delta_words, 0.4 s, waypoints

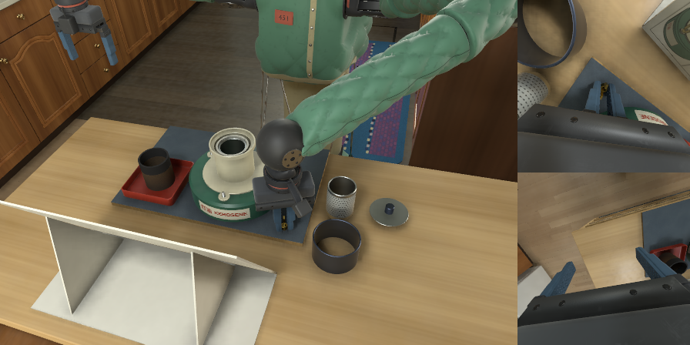R -439 439 916, 0 100 0, 94 0 -34, 110. L 14 636 525, 0 100 0, -99 0 -12, 13. Camera 663, -4 68 73, 100 6 0

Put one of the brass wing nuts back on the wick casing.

R right 0 tipaway 0 L up 14 away 1 tipaway 0 close 13
